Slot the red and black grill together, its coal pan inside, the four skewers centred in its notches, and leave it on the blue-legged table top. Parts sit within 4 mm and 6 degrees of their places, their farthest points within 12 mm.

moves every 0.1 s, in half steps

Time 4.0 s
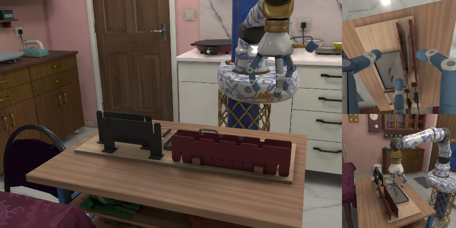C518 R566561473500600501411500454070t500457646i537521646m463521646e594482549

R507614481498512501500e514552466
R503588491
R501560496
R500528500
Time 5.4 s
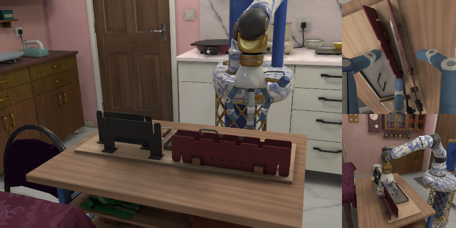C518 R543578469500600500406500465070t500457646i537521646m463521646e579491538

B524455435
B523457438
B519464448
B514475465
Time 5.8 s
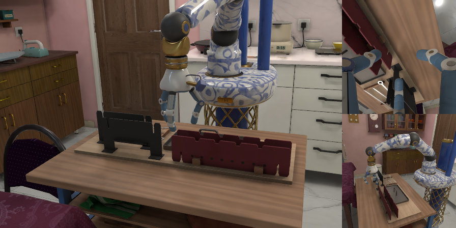C518 R496578471500600500402500482070t500457646i537521646m463521646e544491533

B506488483
hold
hold
hold
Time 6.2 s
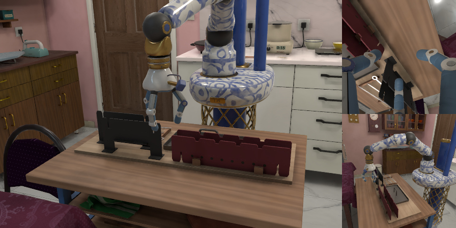C518 R490578473500600500401500485070t500457646i537521646m463521646e538491533

hold
hold
hold
R501518504
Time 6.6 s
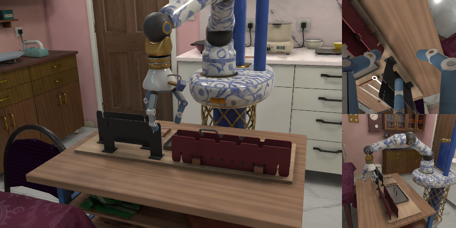C518 R489578473500600500401500485070t500457646i537521646m463521646e538491533

R500540506
R502566506
R501584504500498500500
R501598504
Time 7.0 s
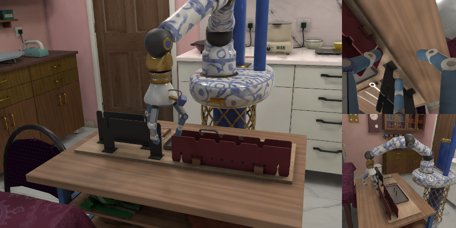C518 R490591474500600500401500484070t500457646i537521646m463521646e538496530

R499600503
R500590500
R500576500
R500554500
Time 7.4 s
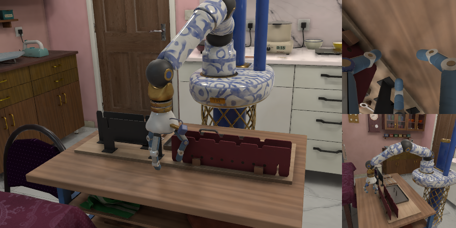C518 R489609474500600501401500484070t500457646i537521646m463521646e535506527

R501536502498500501500
R504518513
R512506530e516482503
R518498545e526468509
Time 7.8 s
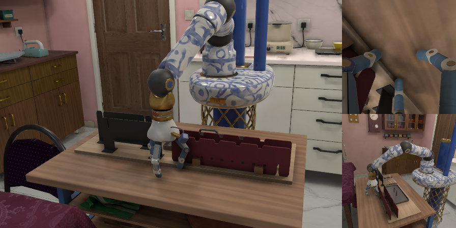C518 R490615476500600499401500484069t500458646i537521646m463522646e536506526

R520498557
R523500572
R525500578t500492502m497496501
R526500576t500490502
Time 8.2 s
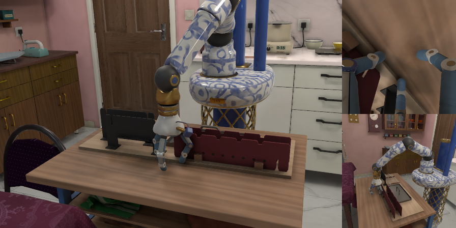C518 R494614486499600498401499486065t500464645i537521646m466526646e540498529

R527500573t500489502
R525500566t500487501m496495500
R521502552t500486501
R513502536t500485501m494494500
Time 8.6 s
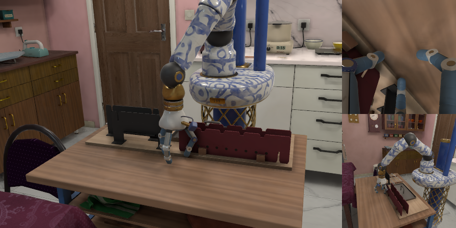C518 R498614495499600498401499485065t500462646i537521646m467525646e541492532

R509500522t500485501
R506498511t500484501m493494500
R503494503t500483502m492493500
R501492497t500483502m491493500
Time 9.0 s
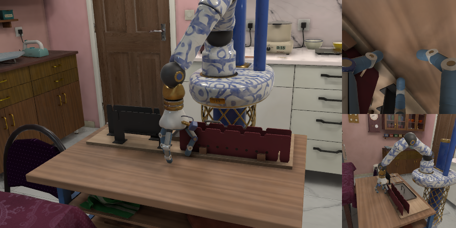C518 R497614496499600499401499485067t500459646i537521646m466523646e541492532

R500492494m490493500
R501496496
Rt500501500i497498500m503499500
Rt500514498i488493498m514495498
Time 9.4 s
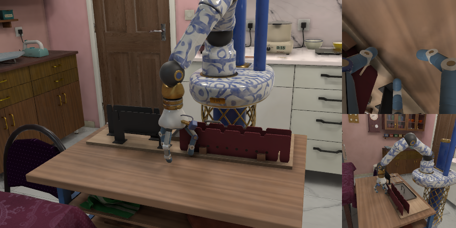C518 R497613495500600499401500484075t500449648i537521646m461518646e541492532

Rt500525495i477487493m526489493
R500496500t500525494i476486491m527488491
R498480501t500524492i475486488m526487488
R498460501t500495503i508504505m492505505
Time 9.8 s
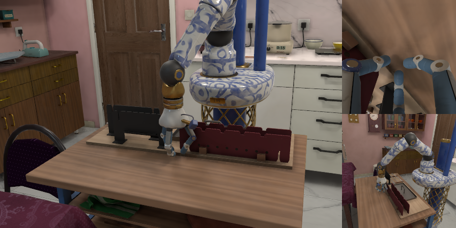C518 R497612495500600500401500484016t500478641i512507638m489506638e541491532

R495430506500498500500t500494505i509505508m490506508
R490408514500492500500t500497506i509505509m491505509
R477394528500476500500t500508502i501501503m499501503
R463398543502460499500t500505500i498499501m502499501e490436554
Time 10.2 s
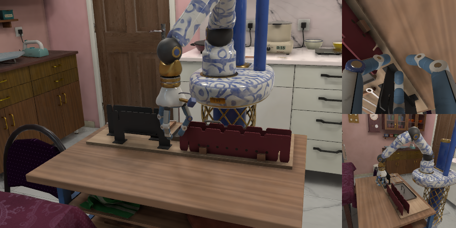C518 R495594498500600499403499476029t500476647i519511646m481511646e542480540

R450414560502446499500t500505499i496498499m504498499e475442554
R437434574502438499500t500513495i485491493m515491493
R430460583502434499500t500502500i499499500m501499500
R427480588502434499500t500503499i496498499m504498499
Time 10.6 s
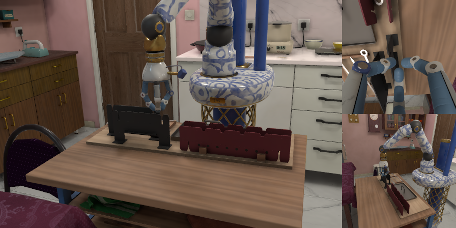C518 R483580512500600499421500438009t500486644i511506643m490506643e535469552

R424494591503436501500t500495502i506504503m494504503
R422500592503438501500i504502502
R427504588502446499500m496502502
R435508579502458499500
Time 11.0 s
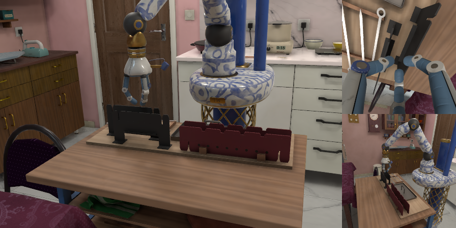C518 R467579531500600500455500411020t500482646i516509646m484509646e523465560

R454512559501474502500
R472514536501486502500
R486510517
hold
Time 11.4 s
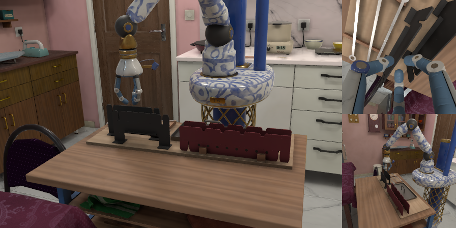C518 R460582540500600500467500406021t500481646i516509646m484509647e517466563

hold
R500498500
hold
hold
R496512495
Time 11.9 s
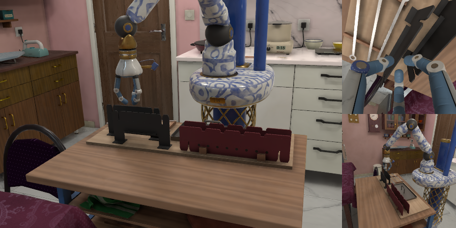C518 R460582540500600500466500406021t500481646i516509646m484509647e517466563

R496526493499500498500
R496536495e487522479
R499536498e490520480
R500530500
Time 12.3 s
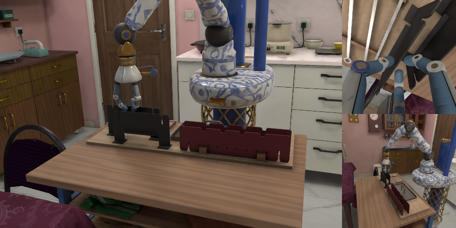C518 R459588539501600500466500406021t500481646i516509646m484509647e514470559

R500522500
hold
hold
hold
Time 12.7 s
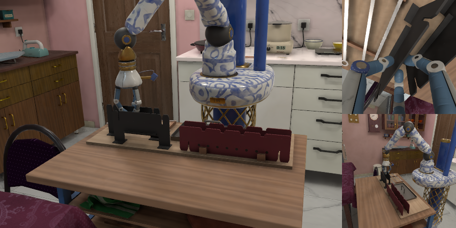C518 R459591539500600500466500406021t500481646i516509646m484509647e513471558

hold
R500500500t500502500i498499500m503499500
Rt500504500i496498500m504498500
Rm505497500
Rt500504500i496498500m505497500
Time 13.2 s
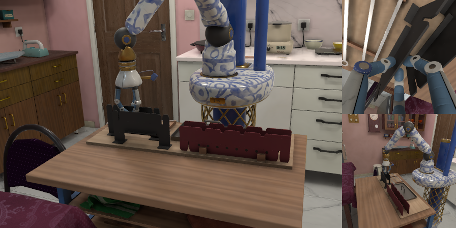C518 R459591539500600500466500406014t500485646i513507646m487507647e513471559

Rt500504501i496498500m505497500
Rt500504501i496498500m505497500
Rt500499500i496498500m505497500
R500500500i496498500m505497499
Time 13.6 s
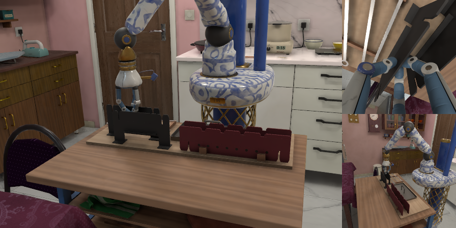C518 R459591539500600500466500406005t500486647i509505647m493504647e513471559

Ri496497500
Ri495497500
Rt500505498i494497496m506496496
Rt500515493i483491488m518490488
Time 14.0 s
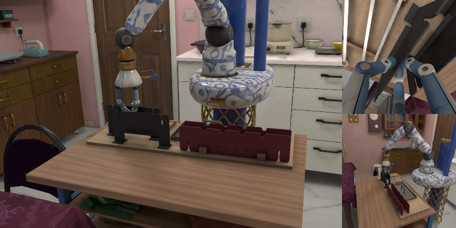C518 R459591539500600500466500406002t500487646i506503647m494503647e513471559

Rt500523487i474485477m528484477
Rt500524485i472484474m530483473
R500496500
R500480500
R500460500
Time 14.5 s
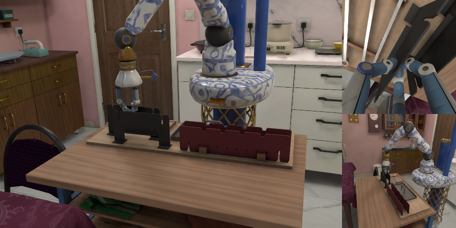C518 R459591539501600500466500406000t500489645i505502645m495502646e513471559

R500430500
R501404497
R506390492500506500500
R514390483500512500500
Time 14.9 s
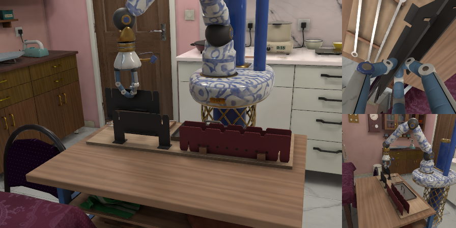C518 R460573538500600499465500406000t500489645i505502645m495502646e520463566

R529400466502522499500
R542414447502532499500
R557444429500540500500
R567474420500544500500
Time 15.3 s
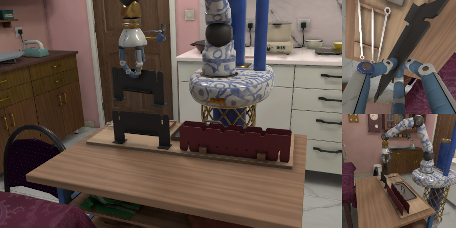C518 R468556528500600500446500416000t500489645i505502645m495502646e530459569

R572490414500548500500
R572496414499552498500e539514463
R570500417499554498500
R570500417500552500500
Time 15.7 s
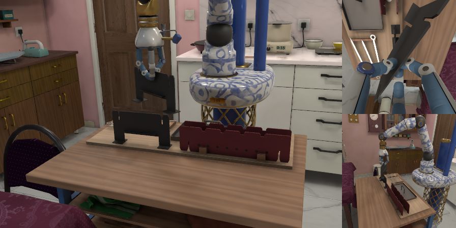C518 R483555511500600500420500440000t500489645i505502645m495502646e538461562

R569498419500552500500
R569498419498554501500
R569498419498554501500
R568500418500552500500
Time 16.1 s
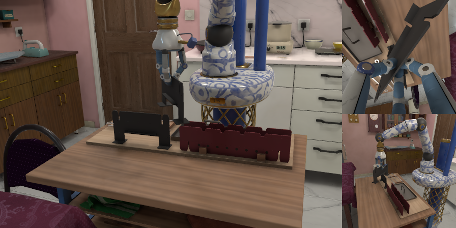C518 R497555494500600501403500475000t500489645i505502645m495502646e545466554

R570506417499552498500
R568516418497550499500
R568536422498548501500
R559556429498544501500
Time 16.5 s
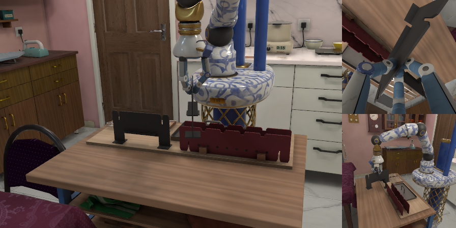C518 R510558478500600501400500506000t500489645i505502645m495502646e552476544

R546576441498538501500e527564452
R534590456497532499500
R523596472497520499500
R512592486
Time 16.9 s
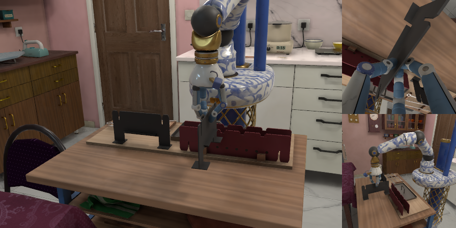C518 R520575467500600501405500532000t500489645i505502645m495502646e556489535

R503572495498502501500
R500548500
R498520501
R499504503500500500500
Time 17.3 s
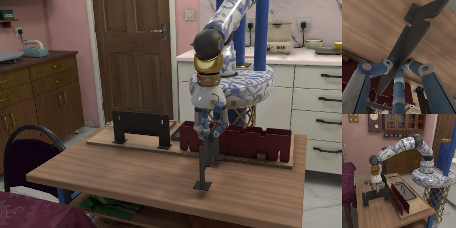C518 R521589466500600500406500533000t500489645i505502645m495502646e556494532

hold
hold
hold
hold
